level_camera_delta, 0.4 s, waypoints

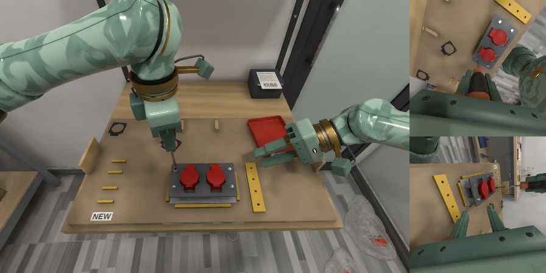R 141 378 251, -82 57 -1, -57 -82 -1, 42. L -75 298 245, -1 100 0, 29 0 -96, 29. Base. Head 0 50. Camera 500, 0 77 64, 100 0 0

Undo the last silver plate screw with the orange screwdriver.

L500505499500431500471 B500500500
